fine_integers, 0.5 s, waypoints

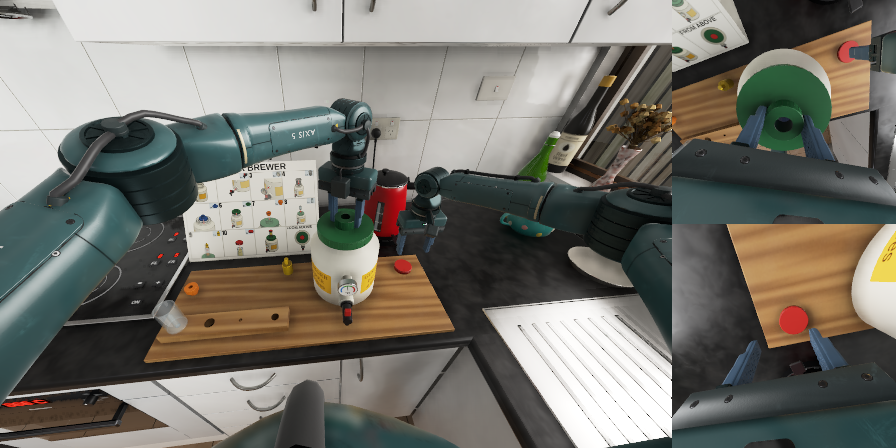R 554 -281 89, 1 0 -100, 1 100 0, 69. L 524 -78 234, 0 1 -100, -52 -85 -1, 48. Base. Camera 114 -10 535, 79 -9 -61, -11 -99 0
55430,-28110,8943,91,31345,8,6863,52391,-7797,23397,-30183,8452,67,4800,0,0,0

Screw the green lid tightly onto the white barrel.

55538,-28089,8891,105,31362,-20,6863,52524,-7669,21704,-21333,23043,97,3374,20,1,2
